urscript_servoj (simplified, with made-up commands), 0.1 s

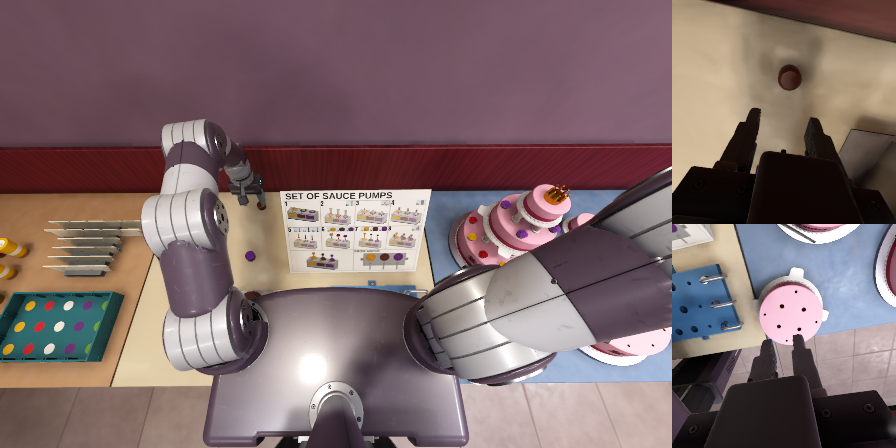R joints 71 -16 38 122 0 36 -71, 139 -413 318, 0 0 -100, 0 -100 0, 21. L joints 12 58 24 65 0 33 -12, 519 285 90, -1 -1 -100, 1 -100 1, 51. Torso joints 848. Base. Head 0 62. Camera 6 0 884, 47 0 -88, 0 -100 0
right: servoj([1.2341, -0.2814, 0.6616, 2.1215, -0.0037, 0.6360, -1.2358])
right: rq_move(199)
left: servoj([0.2096, 1.0064, 0.4263, 1.1397, 0.0084, 0.5836, -0.2084])
left: rq_move(117)
set_torso([0.848])
set_base([0.000, 0.000, 0.0000])
set_head([-0.0001, 1.0812])

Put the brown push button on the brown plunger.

right: servoj([1.2364, -0.2820, 0.6618, 2.1223, -0.0044, 0.6357, -1.2375])
left: servoj([0.1857, 1.1617, 0.3520, 0.9817, 0.0128, 0.6480, -0.1881])
